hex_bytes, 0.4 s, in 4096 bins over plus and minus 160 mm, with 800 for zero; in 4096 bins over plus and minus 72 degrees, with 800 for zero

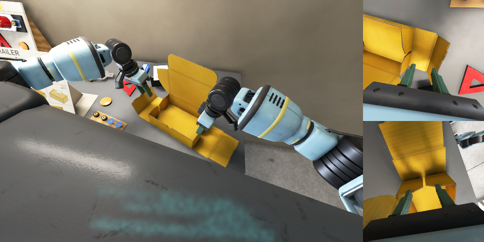R 87 506 319, -16 98 11, -56 0 -83, 59. L -161 491 486, 27 96 2, -80 21 56, 40. Base. Head 21 56. Camera 585, 0 83 56, 100 0 0

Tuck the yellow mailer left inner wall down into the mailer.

80080080080080080072E81CC2987F80980A7FDEC4800800800800800
